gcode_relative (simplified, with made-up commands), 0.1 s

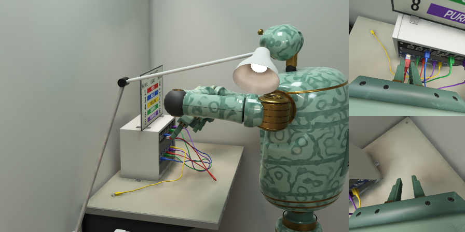R 561 -304 952, 49 -10 -87, -18 -98 1, 26. L 520 25 1010, 56 14 -82, 23 -97 -1, 13. Base. Camera -279 1590 1534, 44 -86 -24, -89 -46 0

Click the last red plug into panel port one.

T2 G91 G1 X4.1 Y0.8 Z-3.3 A0.0 B0.0 C0.0 S0.3
